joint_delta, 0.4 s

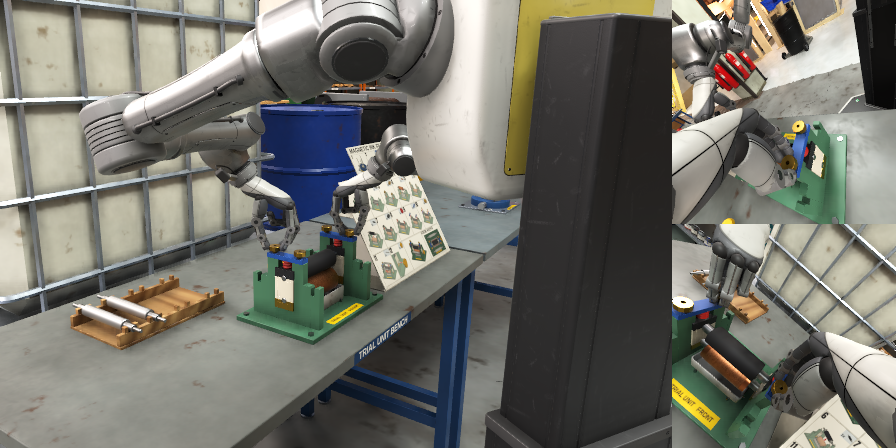R joints 38 31 -55 107 31 -66 31, 613 -37 180, 0 0 -100, 78 63 0, 18, tips 16 32 134, 26 66 136, 7 67 135, -11 43 70. L joints 48 50 -56 100 99 -68 -61, 568 168 180, 0 0 -100, 30 95 0, 18, tips 16 -33 134, 26 -68 136, 7 -67 135, -11 -43 71. Torso joints 876. Base. Camera -534 568 539, 86 -43 -26, -44 -90 2

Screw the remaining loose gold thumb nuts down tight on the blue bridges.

R471451516499375407647483t506543479i496478491m499481490r500500496 L535463489440544398345482t504464484i496521492m499515493r500500495 B500500500
